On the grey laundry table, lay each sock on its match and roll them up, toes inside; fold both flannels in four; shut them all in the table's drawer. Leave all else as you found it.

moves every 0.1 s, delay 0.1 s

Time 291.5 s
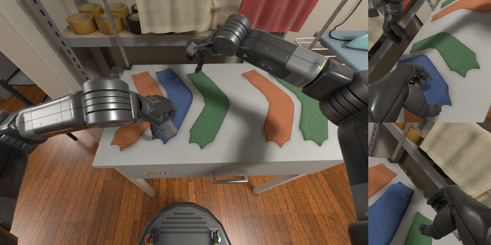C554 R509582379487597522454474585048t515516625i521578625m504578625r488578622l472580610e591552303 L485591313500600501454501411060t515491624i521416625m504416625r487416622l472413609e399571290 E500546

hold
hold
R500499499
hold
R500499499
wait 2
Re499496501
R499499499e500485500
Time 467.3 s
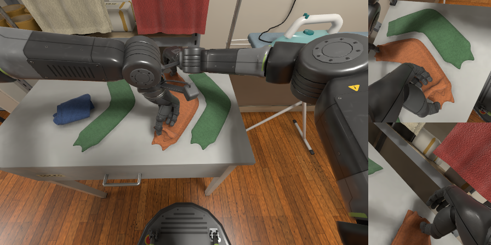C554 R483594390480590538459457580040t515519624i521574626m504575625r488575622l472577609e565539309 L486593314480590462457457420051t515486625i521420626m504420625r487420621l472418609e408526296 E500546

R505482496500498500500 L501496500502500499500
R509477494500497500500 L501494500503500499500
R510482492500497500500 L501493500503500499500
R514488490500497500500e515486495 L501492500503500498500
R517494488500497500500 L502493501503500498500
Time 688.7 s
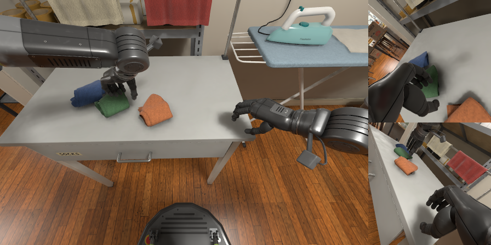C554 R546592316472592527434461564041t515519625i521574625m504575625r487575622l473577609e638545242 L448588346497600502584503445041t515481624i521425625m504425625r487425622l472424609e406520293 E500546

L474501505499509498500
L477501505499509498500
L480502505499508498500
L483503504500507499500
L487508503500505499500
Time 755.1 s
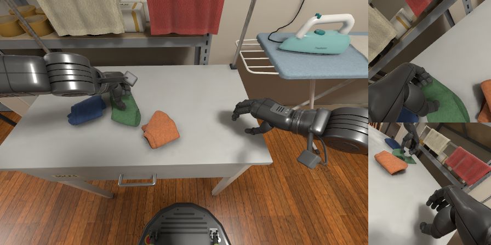C554 R546592316472592527434461564041t515519625i521574625m504575625r487575622l473577609e638545242 L449589338500600509503509400044t515483624i521423625m504423625r488423621l473421609e382521272 E500546

L500500477503510499500
L500500480503510499500e482517481
L500501483503510500500
L499502487503509500500
L500503492504508500500
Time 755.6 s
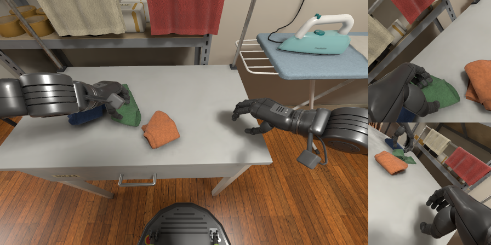C554 R546592316472592527434461564041t515519625i521574625m504575625r487575622l473577609e638545242 L449589328502599513487513402046t515483624i521423625m504423625r488423621l473420609e375528264 E500546

L500507496504505499500
L500512498504503499500
L500518499503501499500
L500521500503500499500
L500521501503500499500
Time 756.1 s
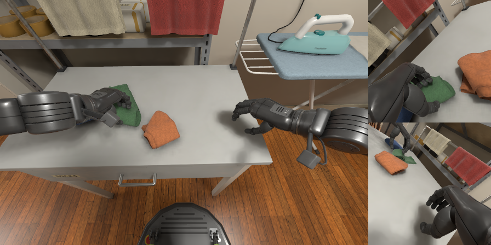C554 R546592316472592527434461564041t515519625i521574625m504575625r487575622l473577609e638545242 L449594326504598519479519404046t515483624i521423625m504423625r488423621l473420609e372533261 E500546

L500519501503500499500
L500511501
hold
L500500500r500499501
hold
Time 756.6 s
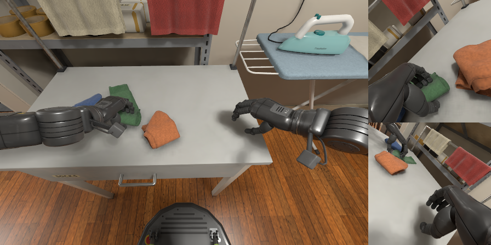C554 R546592316472592527434461564041t515519625i521574625m504575625r487575622l473577609e638545242 L450601327505597523480523405046t515484624i521423625m504423625r488422622l473420609e372537262 E500546

hold
Lr499500500
Lt500495500i500505500m500505500r500505500l500504500
L500500501
Lt500495500i500505500m500505500r500506500l500504500
L500499502t500496500i500505500m500505500r500506500l500504500
L500499502t500496500i500505500m500505500r500506500l500504500
L500499502t500496500i500505500m500505500r500506499l500504500
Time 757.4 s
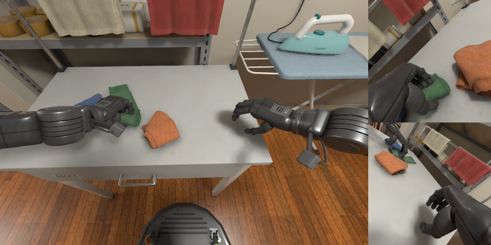C554 R546592316472592527434461564041t515519625i521574625m504575625r487575622l473577609e638545242 L450601328505597522480523405035t515478624i521428625m504428625r488428622l473425609e372537262 E500546

Lt500496500i500505500m500505500r500506499l500505500
L501500501t500495500i500506500m500505500r500506500l500505500
L501499502t500495500i500506500m500505500r500505500l500505500
Lt500495500i500506500m500505500r500505500l500505500
L500499502t500495500i500507500m500505500r500506500l500505500
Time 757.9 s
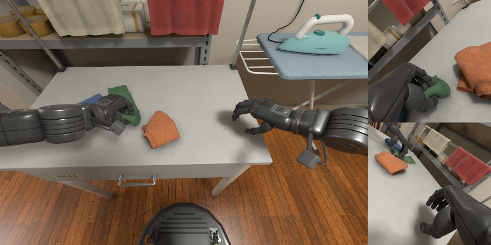C554 R546592316472592527434461564041t515519625i521574625m504575625r487575622l473577609e638545242 L450601329505597523480523405021t515472625i521436626m504436625r488436622l472433609e373537263 E500546

L500500502t500494500i500507500m500505500r500506500l500506500
L500500502t499494499i500508499m500505500r500506499l500506500
L500500502t499493499i500509499m500506500r500507499l500506500
L500500502i500509499m501506500r500506499l500506500
L500500502t500497499i500504498m501506499r500506500l500506500
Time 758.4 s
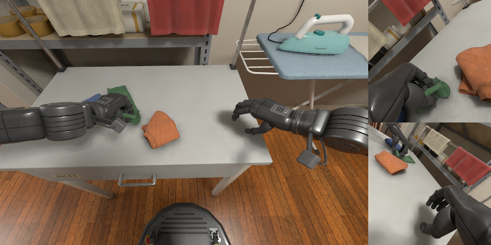C554 R546592316472592527434461564041t515519625i521574625m504575625r487575622l473577609e638545242 L450600330505597523480523405011t515469625i521443627m503442626r487443622l472442609e373537264 E500546

L500500501i499503498m500507499r500506499l501506500
L501500501m500507499r500507499l501505500
L501500502m500504499
L500500502t501481495i499509497m501504497
Lt502468489i499515494m501507496
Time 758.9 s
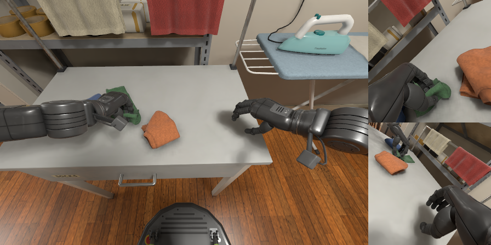C554 R546592316472592527434461564041t515519625i521574625m504575625r487575622l473577609e638545242 L450600331505597523480523405010t516472625i521445626m504448626r487450622l473451610e373536265 E500546

L500500501t504460482i499520491m501510495
Lt504461482
Li499521491m501511494r502506497
Lt504462482
Li500522490m500512494
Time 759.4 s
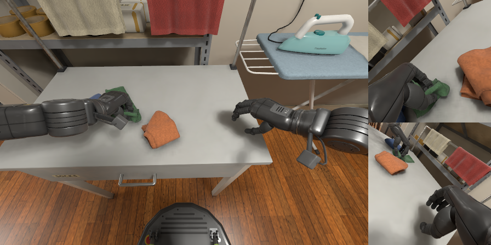C554 R546592316472592527434461564041t515519625i521574625m504575625r487575622l473577609e638545242 L450600331505597522480523405006t515467625i520445626m505447626r487451622l473451610e374536265 E500546

hold
Lt504461481
Li499522490
hold
hold
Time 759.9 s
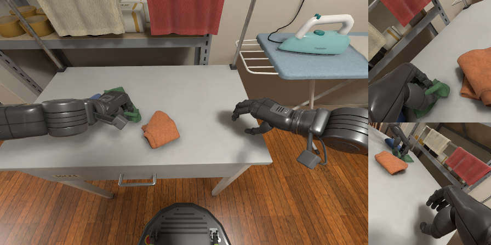C554 R546592316472592527434461564041t515519625i521574625m504575625r487575622l473577609e638545242 L451600332505597522480523405006t515467625i520446626m502448626r487452621l473451610e374536265 E500546

Lt504460481i497522490m502512494
L500499500498499501500e503494504
L500498500495499501500e504489505
L500496501493499501500i498523490
L499496501492499501500
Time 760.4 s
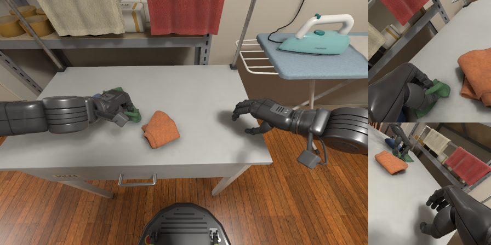C554 R546592316472592527434461564041t515519625i521574625m504575625r487575622l473577609e638545242 L451599331504598519480519404005t516467625i521446626m501449625r488453621l473451610e374534266 E500546

L499495502492498502500t504460481
L500494502491498502500
L501494502490498502500i498524489
L501494502490498502500m504512494
L500495503489498502500t503460481
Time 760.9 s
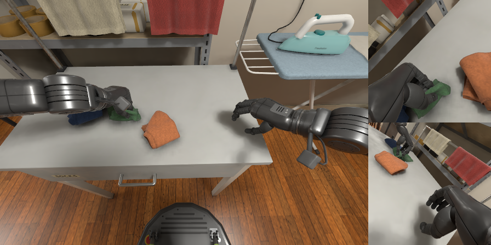C554 R546592316472592527434461564041t515519625i521574625m504575625r487575622l473577609e638545242 L450597332501600504482504402004t517467625i521446627m501449626r488453621l473451610e378529269 E500546

L499494503489498502500
L499495503488498502500
L500495503488498502500
L500496504488497502500e514489512
L500495505488496501500e514490512
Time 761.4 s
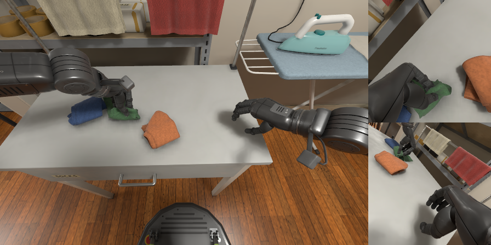C554 R546592316472592527434461564041t515519625i521574625m504575625r487575622l473577609e638545242 L450595333498599485486485402005t518468625i522447626m507449626r488453621l473451610e382524274 E500546

L499496505487495501500e513493512
L499496505487495501500e512496512
L498498505487494501500e513498513
L498497506488494501500e512499512
L498497507488494500500e515499514
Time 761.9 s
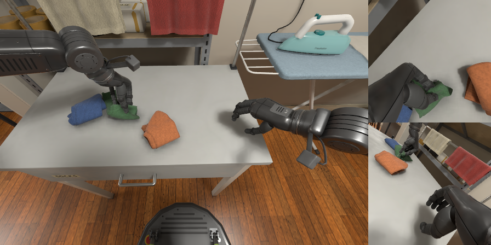C554 R546592316472592527434461564041t515519625i521574625m504575625r487575622l473577609e638545242 L450594335499593464495464407005t518468626i522448626m507449626r488453621l473451610e389520279 E500546

L498498507488494500500
L497498507487494500500i497522490
L497498507487494501500
L497499508488494501500
L497500508489493500500
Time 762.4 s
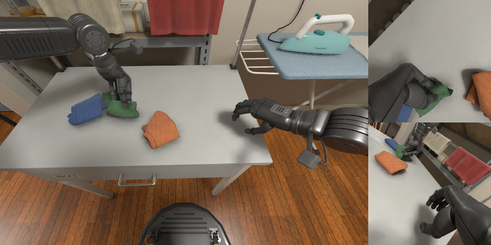C554 R546592316472592527434461564041t515519625i521574625m504575625r487575622l473577609e638545242 L449593338503584445504445416005t517468626i521449626m507449626r488454621l473451610e395521286 E500546

L496502508490493499500t503458480
L496502508490492499500
L496503508490492499500
L496504508491492499500
L495505509492493498500
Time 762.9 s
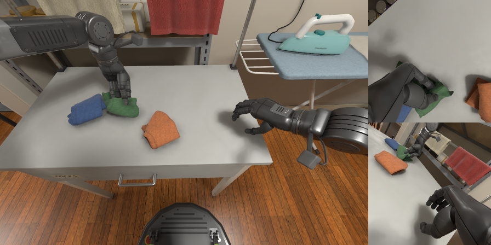C554 R546592316472592527434461564041t515519625i521574625m504575625r487575622l473577609e638545242 L448594342512573433512432428004t517469626i521449626m507449626r488454621l473451610e401524291 E500546

L495504509492493498500
L495504510493493499500
L495504510494493499500
L494504511495492499500
L493504512496492499500
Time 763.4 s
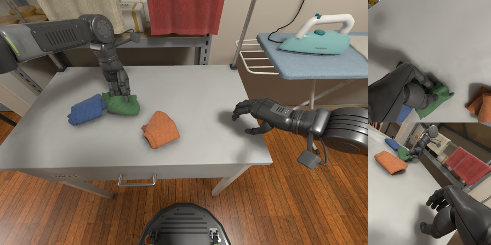C554 R546592316472592527434461564041t515519625i521574625m504575625r487575622l473577609e638545242 L446596347522564427518423438004t517469626i521449626m507449626r488454621l473451610e406530296 E500546

L494503512496493499500
L495503511497495499500
L497501506498497499500
L498500502
hold
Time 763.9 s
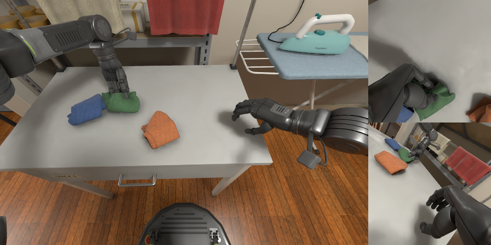C554 R546592316472592527434461564041t515519625i521574625m504575625r487575622l473577609e638545242 L444598351530560426522420444004t517469626i521449626m507449626r488454621l473451610e410534299 E500546

hold
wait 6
L501496499t503459481i498520490
L502494499501500500500t501471489i499510495m497504497r499494501l498494501e502494500
L502493500505500502500t499496498i500491500m498489500r499483502l497485501
L500494502510500504500t499512499i500482500m498480500r499473501l499472500
